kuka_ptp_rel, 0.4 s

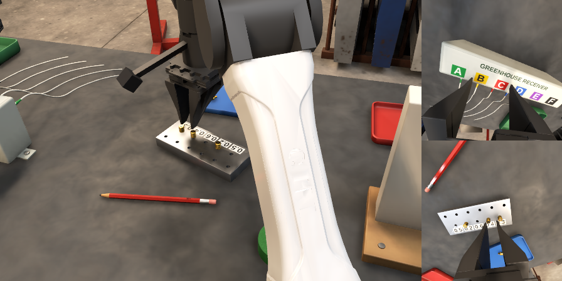R joints 25 42 64 73 90 52, 433 -90 51, 2 1 -100, 46 89 2, 20. L joints 2 23 77 78 91 3, 399 292 116, 3 2 -100, -2 100 2, 75. Camera -88 -251 443, 76 18 -63, 19 -98 -6

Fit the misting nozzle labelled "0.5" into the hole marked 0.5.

R: PTP_REL {A1 -1.01, A2 -1.58, A3 3.95, A4 -2.17, A5 -0.03, A6 -0.89}
